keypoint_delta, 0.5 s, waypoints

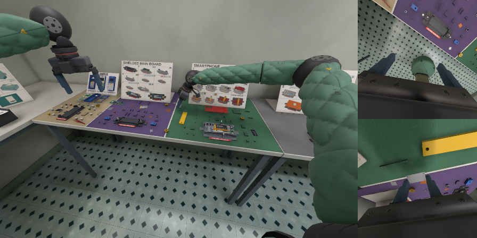R 0 434 725, -40 91 8, -18 0 -98, 43. L -385 208 461, 0 100 0, 98 0 17, 110. Base. Camera 486, 0 62 79, 100 0 0

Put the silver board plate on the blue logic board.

R621497352499500496500499504 L501500500 B500500500
